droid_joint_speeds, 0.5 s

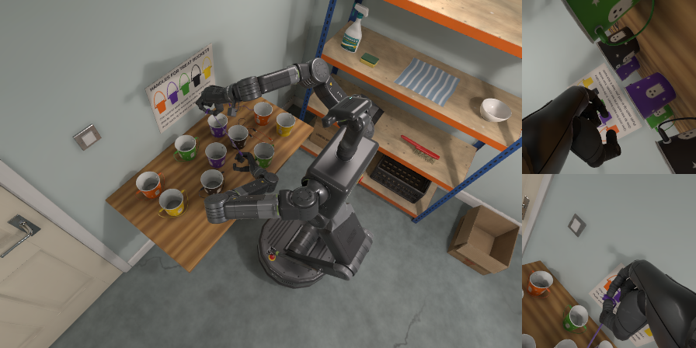R joints 131 -8 -92 64 82 -68 60, 507 195 1299, 29 11 -95, 89 33 31, 0, tips 18 36 106, 19 54 108, 6 45 62, -10 43 56, -22 42 51. L joints 76 37 -121 131 -31 -93 24, 441 127 948, 88 45 -12, -46 89 0, 11, tips 17 -29 107, 17 -66 107, 7 -44 74, -10 -40 66, -21 -39 60. Torso joints 304. Base. Camera -79 730 2143, 26 -45 -85, -80 -60 7

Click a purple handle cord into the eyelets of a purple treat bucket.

[0.00, 0.00, 0.00, 0.00, 0.00, 0.00, 0.00, 1.00, 0.000, 0.000, 0.000, 0.000, 0.000, 0.000, 0.000, 0.000, 0.000, 0.000, 0.000, 0.000, 0.000, 0.000, 0.000, 0.02, 0.08, -0.04, 0.04, -0.05, 0.08, 0.02, 0.88, 0.000, 0.000, 0.000, 0.000, 0.000, 0.000, 0.000, 0.000, 0.000, 0.000, 0.000, 0.000, 0.000, 0.000, 0.000, 0.000, 0.000, 0.000, 0.000]
